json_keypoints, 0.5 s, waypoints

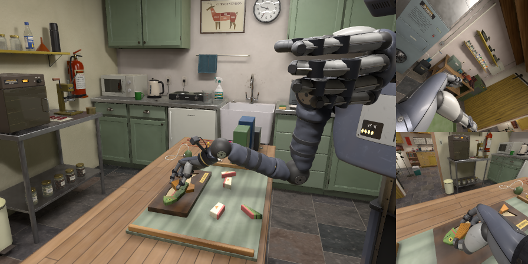R 410 -532 916, 59 -2 -81, -1 -100 1, 24, tips 15 20 124, 15 73 126, 6 45 63, -10 42 56, -22 42 51. L 572 78 1370, 77 -63 -1, -63 -77 12, 96, tips 15 12 123, 21 -106 124, 4 -106 125, -13 -107 122, -28 -104 102. Base. Camera 826 288 1358, -51 -82 -26, -85 53 1
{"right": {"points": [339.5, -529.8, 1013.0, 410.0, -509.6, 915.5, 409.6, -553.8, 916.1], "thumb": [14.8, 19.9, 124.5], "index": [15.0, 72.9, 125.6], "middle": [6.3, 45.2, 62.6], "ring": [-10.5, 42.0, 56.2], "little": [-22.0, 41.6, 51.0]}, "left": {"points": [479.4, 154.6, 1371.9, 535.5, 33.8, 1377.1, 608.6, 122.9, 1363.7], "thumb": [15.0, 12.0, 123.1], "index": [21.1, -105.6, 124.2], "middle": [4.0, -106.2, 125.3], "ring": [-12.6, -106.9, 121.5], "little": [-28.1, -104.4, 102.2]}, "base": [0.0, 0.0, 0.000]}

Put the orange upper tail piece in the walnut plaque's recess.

{"right": {"points": [222.0, -611.2, 1012.2, 286.8, -640.2, 914.3, 270.4, -664.1, 914.9], "thumb": [15.3, 31.8, 122.5], "index": [16.3, 60.5, 123.5], "middle": [6.3, 45.3, 62.6], "ring": [-10.2, 41.8, 56.5], "little": [-21.3, 40.8, 51.5]}, "left": {"points": [479.4, 154.7, 1372.0, 535.6, 33.9, 1377.1, 608.6, 123.1, 1363.7]}}
